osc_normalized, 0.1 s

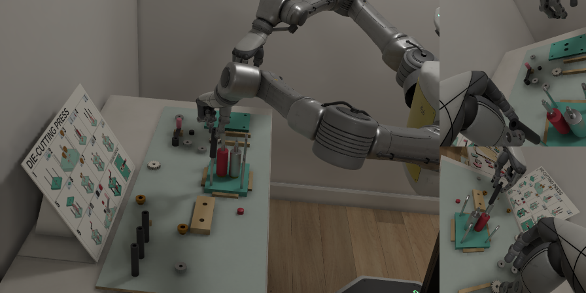R 595 -206 233, 1 0 -100, 64 77 0, 29, tips 15 28 135, 25 73 136, 7 74 135, -11 44 71. L 665 75 203, 1 -4 -100, -64 77 -4, 5, tips 16 -35 134, 17 -64 135, 7 -48 69, -11 -46 61. Base. Camera 561 1412 958, 6 -86 -51, -99 -10 5

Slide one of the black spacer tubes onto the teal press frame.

[0.000, 0.000, 0.000, 0.000, 0.000, 0.000, 0.43, 0.000, 0.000, 0.000, 0.000, 0.000, 0.000, 0.000, 0.000, 0.000, 0.000, 0.000, 0.000, 0.005, -0.005, -0.037, 0.000, 0.000, 0.000, 1.00, 0.000, 0.000, 0.000, 0.000, 0.000, 0.000, 0.000, 0.000, 0.000, 0.000, 0.000, 0.000, 0.000, 0.000, 0.000]
